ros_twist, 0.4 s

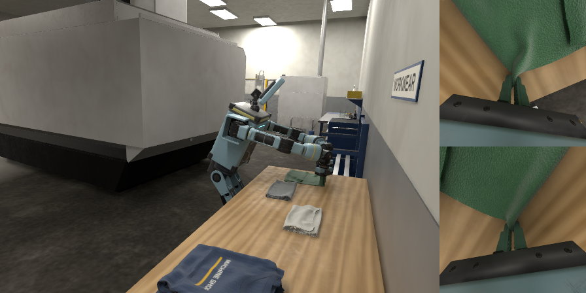R 616 -63 815, 0 -1 -100, 71 71 -1, 7. L 614 206 816, 1 0 -100, -70 72 -1, 7. Base. Camera 683 -2026 1449, -38 90 -20, 92 40 2

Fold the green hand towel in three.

right_twist: {linear: {x: -0.017, y: 0.006, z: 0.077}, angular: {x: 0.00, y: -0.18, z: 0.00}}
right_gripper: {position: 0.007}
left_twist: {linear: {x: -0.018, y: -0.004, z: 0.079}, angular: {x: -0.01, y: -0.19, z: 0.00}}
left_gripper: {position: 0.007}
cmd_vel: {linear: {x: 0.000, y: 0.000}, angular: {z: 0.000}}
